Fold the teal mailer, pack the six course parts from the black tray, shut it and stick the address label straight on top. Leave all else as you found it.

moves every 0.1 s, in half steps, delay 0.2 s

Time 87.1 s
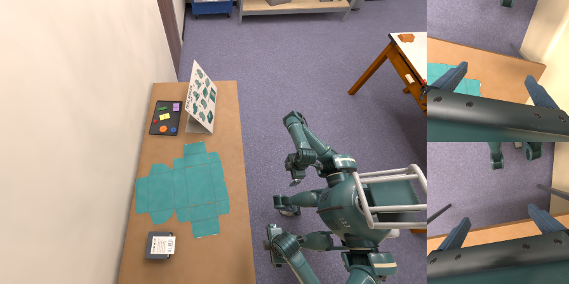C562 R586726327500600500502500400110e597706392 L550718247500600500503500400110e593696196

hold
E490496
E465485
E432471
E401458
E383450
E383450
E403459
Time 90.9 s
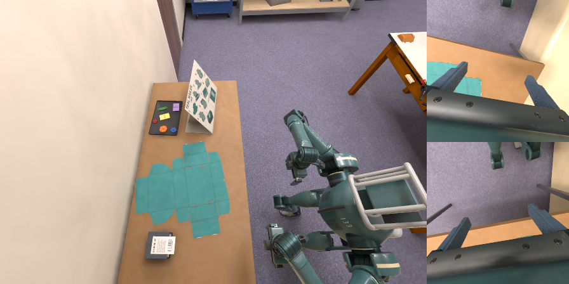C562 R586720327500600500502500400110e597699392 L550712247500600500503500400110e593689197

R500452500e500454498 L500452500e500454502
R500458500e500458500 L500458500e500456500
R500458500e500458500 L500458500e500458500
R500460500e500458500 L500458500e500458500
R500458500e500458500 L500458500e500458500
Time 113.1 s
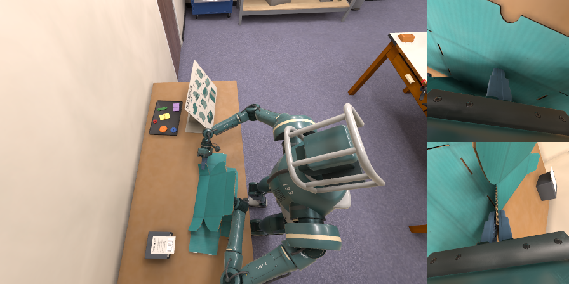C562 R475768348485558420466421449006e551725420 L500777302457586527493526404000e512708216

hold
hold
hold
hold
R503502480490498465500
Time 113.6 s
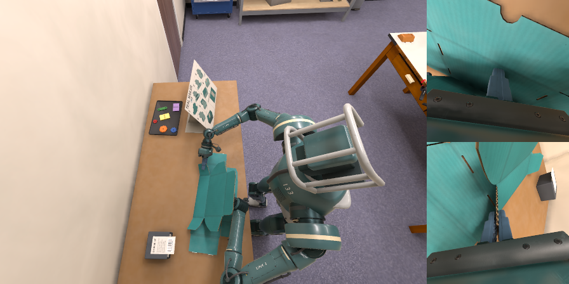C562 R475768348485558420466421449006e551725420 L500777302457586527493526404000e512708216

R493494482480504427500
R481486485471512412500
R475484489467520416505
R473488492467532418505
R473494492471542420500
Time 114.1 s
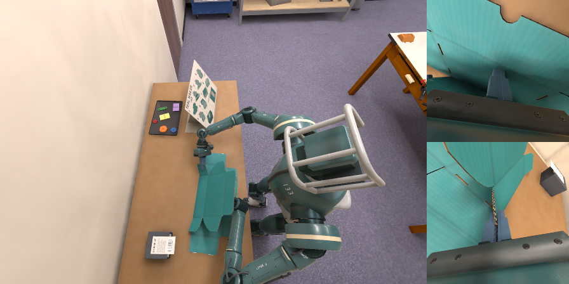C562 R473767348505548412429440463003e540725411 L500777302456586527493526404000e512709216

R475498491479550421500
R479500491488554427514
R491500490503556446509
R504502496518556469500
R510504501525554480500
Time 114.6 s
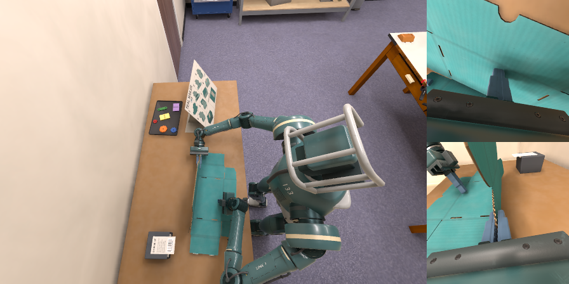C562 R467765347491527404400497508012e544728412 L499777302456586527493526404000e512709216

R512504499527550484500
R510504497525548484506e515432555
R508500498519540487500e490424541 Le498504508
R506500498515530487500e477430525
R506500496513524485500
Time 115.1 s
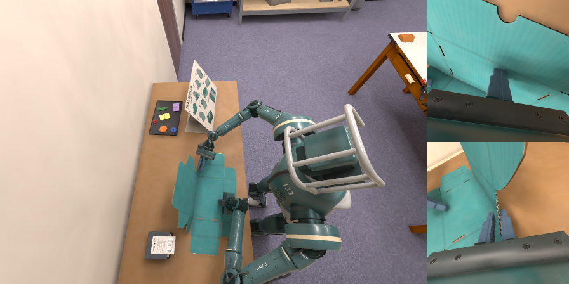C562 R470766346456553427416506555018e552715427 L499777302456586527493526404000e512708216

R508502494513522483500e484476503
R506502494515526481500e496510494
R506504492523536475500
R504502492526548470527
R505500484512558469500
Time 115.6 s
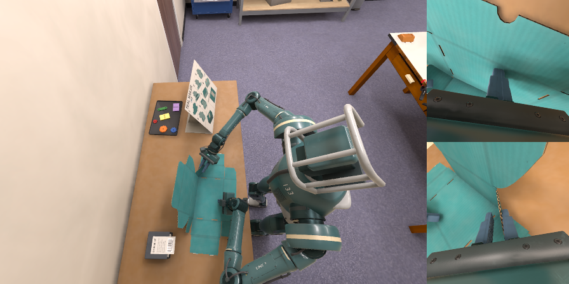C562 R472766345451567445431508572018e548711427 L499777302456586527493526404000e511708217

R509504475496564470500
R514508471484566471500
R514506467478566473519
R510506461480556475500
R503508458489540479500
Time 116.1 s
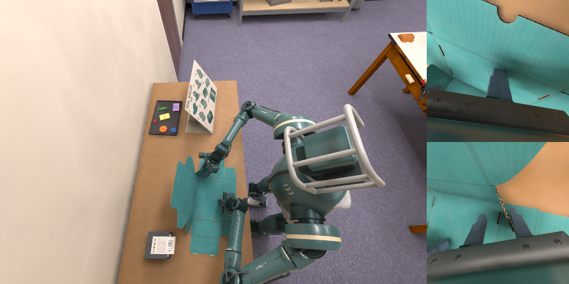C562 R475766339449582472480520596049e543722416 L499777302456586527493526404000e511708217

R497510452499522484500e459516444
R487508449507506490500
R477506449512500493500
R476506461510498495500
R508500500506498496500
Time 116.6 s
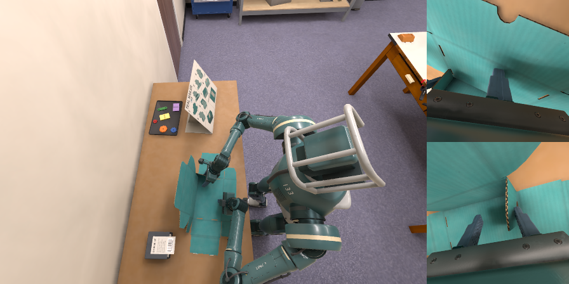C562 R474767327455587482508524597060e533726402 L499777302456586527493526404000e511708217

R551494541502498492500
R574486564499498488500
R580484561499492486495 L498524498
R587480547509464489500 L492498494500500494500
R598480534522432493495 L479472491501502490500
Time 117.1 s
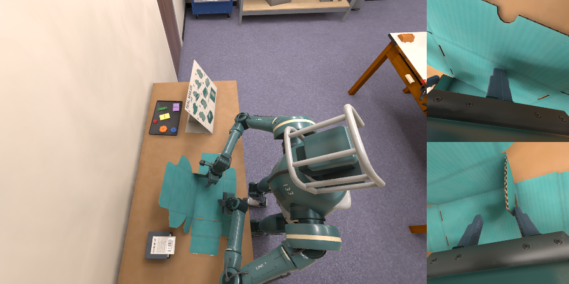C562 R484765333461591484508520598060e538724410 L499777302456586527493526404000e511708217

R602478524526416494495 L452466499509508475500
R599478516526416494500 L433480514518516461500
R590486499524420495495 L419494523523518457500e496472494
R579492479524422493500 L419498525523516457500e499512510
R573498452523420491500 L437508522520512467500e499534520
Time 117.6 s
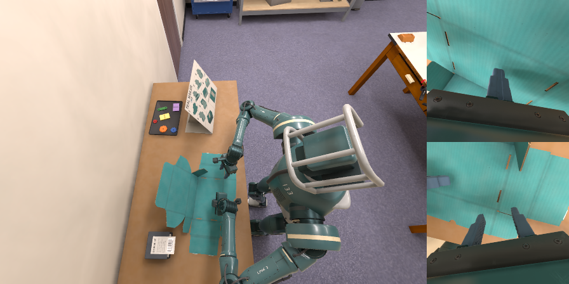C562 R509759340478596483450503587046e541715420 L489773303477590536492535407000e510698213

R570504426523416489500 L465522520513508481500
R569510410523412489500 L485536515
R566510402525412488500 L493542510
R548508425519436491500 L496536506
R522504465510470495500
